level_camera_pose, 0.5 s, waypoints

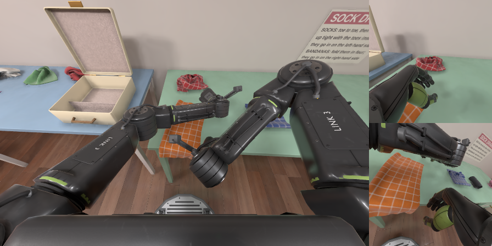R 68 457 201, -14 99 9, 56 1 83, 23, tips 15 28 124, 21 66 125, 4 66 125, -12 67 122, -27 69 110. L 154 458 526, 34 79 51, 58 26 -78, 24, tips 15 -27 124, 21 -66 125, 4 -66 126, -13 -67 122, -27 -68 110. Base. Head 0 52. Camera 720, 0 79 61, 100 0 0
R517614300486599509556501583023t500500500i500500500m500500500r500500500l500500500 L539615381534579551558526422024t500500500i500500500m500500500r500500500l500500500 B500500500 E500500

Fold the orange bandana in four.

R517614300486599510557500582023 L538615381534579552558526423023t500500501l500501500 B500501500
